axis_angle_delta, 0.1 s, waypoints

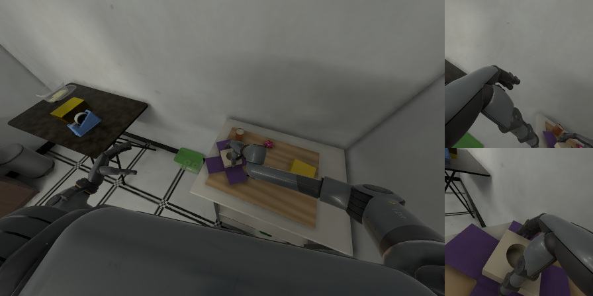R 520 49 914, -6 27 -96, 89 45 8, 92, tips 17 -15 121, 28 94 125, 6 93 125, -17 93 121. L 324 410 1105, 58 -76 -29, -81 -54 -23, 96, tips 17 13 122, 29 -106 123, 6 -107 125, -18 -107 121. Base. Camera 119 13 1599, 54 10 -84, 19 -98 0

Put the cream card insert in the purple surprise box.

right position: -0.2 0.0 -2.6; rotation: -0.47 0.83 0.30 1.7; gripper: 7.6; thumb: 0.0 1.4 0.4; index: 0.0 -0.6 0.1; middle: 0.0 -0.9 0.0; ring: 0.0 -0.3 0.0
left position: 0.1 0.0 0.0
base: 0.0 0.0 0.0
